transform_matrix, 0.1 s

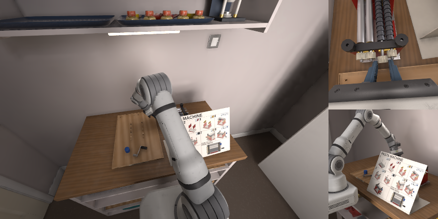R 642 72 967, 0 -53 -85, -100 -1 0, 26. Base. Camera 6 135 1608, 73 -14 -67, -18 -98 0
matrix: 0.004 -1.000 0.005 0.642 -0.847 -0.006 -0.532 0.072 0.532 -0.002 -0.847 0.967; gripper: 0.026
base: 0.000 0.000 0.000

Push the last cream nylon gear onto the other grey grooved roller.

matrix: 0.004 -1.000 0.006 0.641 -0.846 -0.007 -0.533 0.079 0.533 -0.003 -0.846 0.967
